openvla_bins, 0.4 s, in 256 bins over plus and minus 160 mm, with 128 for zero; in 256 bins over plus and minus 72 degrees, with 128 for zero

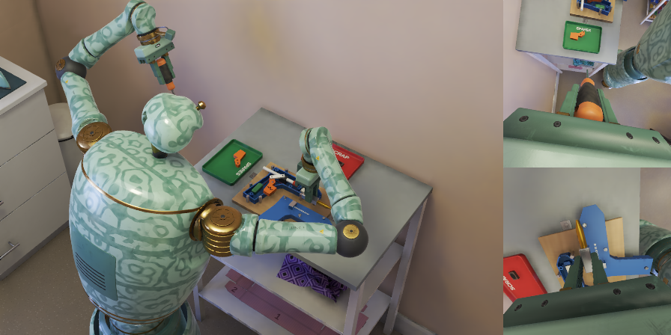R 172 81 1943, 0 72 70, -60 56 -57, 17. L -262 -277 2074, 32 84 43, -67 52 -53, 31. Base. Camera 1514, 0 -71 -70

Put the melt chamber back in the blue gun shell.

125 97 168 128 127 128 0 128 128 128 128 128 128 0 128 128 128
